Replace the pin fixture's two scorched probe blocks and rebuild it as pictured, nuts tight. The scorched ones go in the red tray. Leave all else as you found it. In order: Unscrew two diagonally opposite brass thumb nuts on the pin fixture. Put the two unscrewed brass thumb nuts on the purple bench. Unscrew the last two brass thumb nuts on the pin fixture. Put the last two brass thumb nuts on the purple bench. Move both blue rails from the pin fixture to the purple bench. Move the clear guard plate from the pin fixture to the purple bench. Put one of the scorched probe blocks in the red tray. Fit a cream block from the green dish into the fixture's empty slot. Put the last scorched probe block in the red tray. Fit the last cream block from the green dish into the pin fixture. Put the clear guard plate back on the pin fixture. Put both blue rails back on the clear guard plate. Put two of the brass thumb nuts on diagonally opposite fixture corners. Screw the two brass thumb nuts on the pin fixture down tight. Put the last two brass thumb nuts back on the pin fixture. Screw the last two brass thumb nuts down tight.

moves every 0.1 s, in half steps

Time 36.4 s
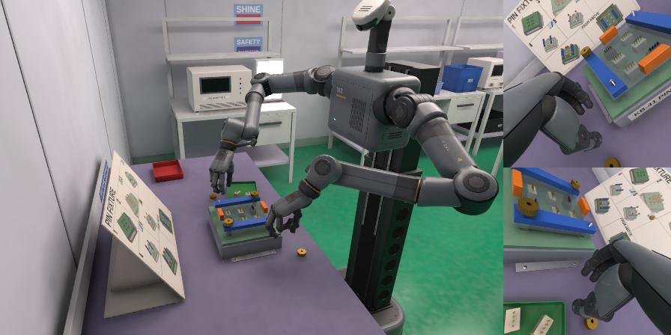C525 R477648519500600500453500412040t517518623i526575624m506575625r487540566e514578625 L522646449500600500597500524040t517482623i526425625m506425625r487460566e633601424

R550456452500528500500 L424440507500508500500
R550458452500528502500 L421450506500508500500
R552460452500528502500 L414462509500508500500
R550466454500528500500 L408476510500508500500
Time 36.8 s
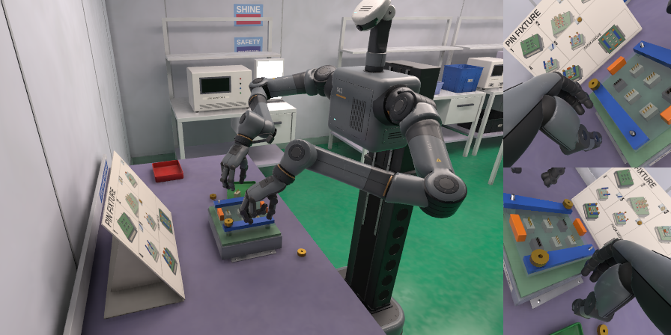C525 R488638509499600500435500424040t517518623i526575624m506575625r487540566e512582619 L503636451500600500598500518040t517482623i526425625m506425625r487460566e614602423

R550470452500528500500e483512447 L406488509500508502500
R552478450500526500500e483512439 L418496508500506502500
R552484452500524500500 L431498507500506502500
R544492461500518500500 L450500505
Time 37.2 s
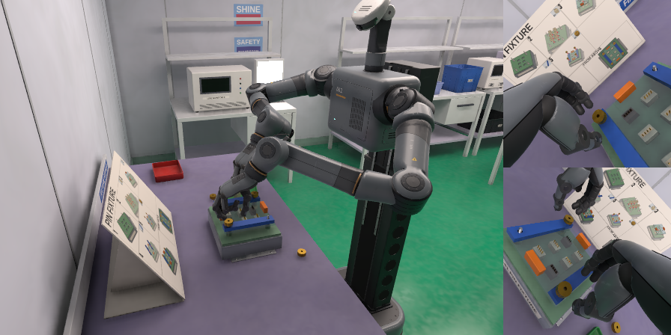C525 R499634498500600499422500438040t517518623i526575624m506575625r487540566e508585607 L486635453500600500599500513040t517482623i526425625m506425625r487460566e596603427

R529496474502512500500 L467500503
R515500489 L484502500
R505500497500502500500
hold
